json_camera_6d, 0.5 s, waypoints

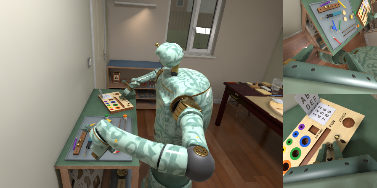R -186 27 1582, -64 61 46, 26 -39 88, 22. L -145 226 727, -13 47 87, 65 -63 43, 105. Base. Camera 735, 6 -91 -41
{"right": {"position": [-0.186, 0.027, 1.582], "rotation": [-0.720, -0.688, -0.093, 0.260, -0.391, 0.883], "gripper": 0.022}, "left": {"position": [-0.145, 0.226, 0.727], "rotation": [-0.752, -0.620, 0.223, 0.646, -0.628, 0.434], "gripper": 0.105}, "base": [0.000, 0.000, 0.000]}

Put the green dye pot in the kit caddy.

{"right": {"position": [-0.187, 0.018, 1.570], "rotation": [-0.729, -0.681, -0.067, 0.276, -0.383, 0.881], "gripper": 0.022}, "left": {"position": [-0.146, 0.226, 0.727], "rotation": [-0.753, -0.619, 0.223, 0.646, -0.629, 0.434], "gripper": 0.105}, "base": [0.000, 0.000, 0.000]}
